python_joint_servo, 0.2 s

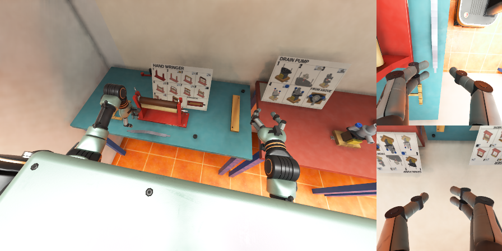R joints -28 4 137 -1 -30 -90, 484 -243 393, 98 1 -20, -3 100 -6, 42, tips 0 -30 146, 12 29 146, -12 29 147. L joints 11 28 87 27 -100 -1, 457 411 174, -5 2 -100, -100 -1 5, 40, tips 0 29 146, 12 -28 147, -12 -28 147. Torso joints 916. Base. Camera 117 10 859, 48 9 -87, 19 -98 0
right.servo_j([-0.495, 0.064, 2.386, -0.009, -0.515, -1.562])
right.gripper.move(0.042)
right.move_thumb(0.000, -0.030, 0.146)
right.move_index(0.012, 0.029, 0.146)
right.move_middle(-0.012, 0.029, 0.147)
left.servo_j([0.185, 0.485, 1.515, 0.464, -1.753, -0.018])
left.gripper.move(0.040)
left.move_thumb(0.000, 0.029, 0.146)
left.move_index(0.012, -0.028, 0.147)
left.move_middle(-0.012, -0.028, 0.147)
torso.move(0.916)
base.move(0.000, 0.000, 0.000)

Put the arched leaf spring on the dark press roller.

right.servo_j([-0.497, 0.043, 2.389, 0.002, -0.516, -1.595])
right.move_middle(-0.012, 0.030, 0.147)
left.servo_j([0.183, 0.491, 1.512, 0.472, -1.748, -0.019])
left.move_thumb(0.000, 0.030, 0.146)
base.move(0.000, -0.037, 0.002)
